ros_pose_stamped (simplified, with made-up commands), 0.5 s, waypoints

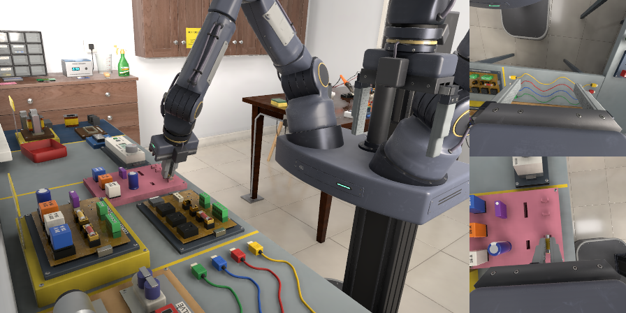R 463 -285 38, -1 -42 -91, -100 2 0, 9. L 361 256 265, 0 0 -100, 0 100 0, 110. Base. Camera 855 522 414, -57 -75 -35, -80 60 3
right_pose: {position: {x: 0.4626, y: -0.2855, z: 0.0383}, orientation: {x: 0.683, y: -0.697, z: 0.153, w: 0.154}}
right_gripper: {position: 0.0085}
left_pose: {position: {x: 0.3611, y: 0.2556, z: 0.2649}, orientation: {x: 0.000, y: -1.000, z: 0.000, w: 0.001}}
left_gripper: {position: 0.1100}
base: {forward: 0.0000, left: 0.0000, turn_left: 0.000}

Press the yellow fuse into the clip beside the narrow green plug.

right_pose: {position: {x: 0.4753, y: -0.2224, z: 0.0681}, orientation: {x: 0.684, y: -0.697, z: 0.154, w: 0.152}}
right_gripper: {position: 0.0000}
left_pose: {position: {x: 0.3612, y: 0.2556, z: 0.2649}, orientation: {x: 0.000, y: -1.000, z: 0.000, w: 0.001}}
base: {forward: -0.0001, left: 0.0000, turn_left: 0.000}
